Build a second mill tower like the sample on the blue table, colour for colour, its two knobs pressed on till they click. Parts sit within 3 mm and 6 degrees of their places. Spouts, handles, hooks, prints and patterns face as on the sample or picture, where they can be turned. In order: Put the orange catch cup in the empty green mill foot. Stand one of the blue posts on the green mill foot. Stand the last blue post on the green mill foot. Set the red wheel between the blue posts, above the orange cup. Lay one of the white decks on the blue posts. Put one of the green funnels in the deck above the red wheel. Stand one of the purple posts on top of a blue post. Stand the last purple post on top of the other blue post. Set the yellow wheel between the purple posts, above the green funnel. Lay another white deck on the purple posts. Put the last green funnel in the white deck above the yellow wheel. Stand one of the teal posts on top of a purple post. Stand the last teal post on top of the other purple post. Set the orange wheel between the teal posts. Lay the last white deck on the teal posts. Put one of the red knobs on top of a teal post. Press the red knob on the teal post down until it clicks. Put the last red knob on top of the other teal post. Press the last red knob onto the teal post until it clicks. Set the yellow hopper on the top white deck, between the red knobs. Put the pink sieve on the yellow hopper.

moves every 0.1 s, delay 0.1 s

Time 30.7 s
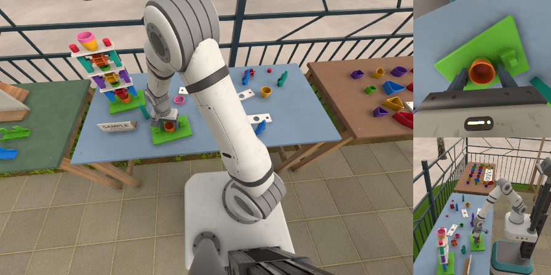C562 R453673356500600501401500512066e492540315

R500487500
R505477500500500500476
R512468499500499500500
R524465499500497500500
R537468498500494500500
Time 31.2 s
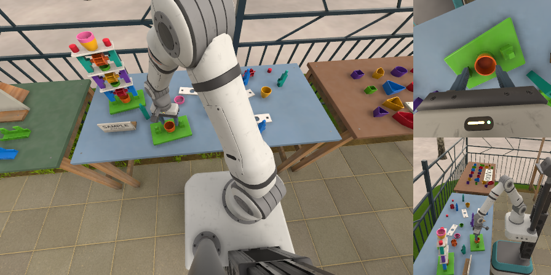C562 R457662355500600501401499511054e497535311

R546475499500493500500
R551480498500492500500
R552484498500492500500
R553487498500492499500
R554489498499492499500
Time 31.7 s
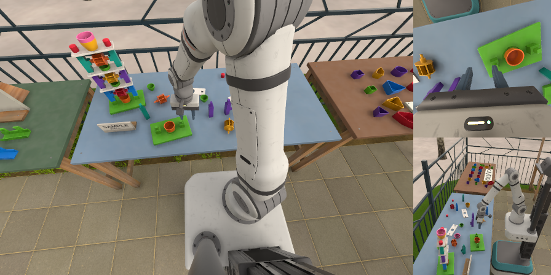C562 R482651355499600501400499498042e514524302

R554491498499492499500
R554491498500492500500
R554492499500492499500
R554492499500492499500
R554493499500492499500
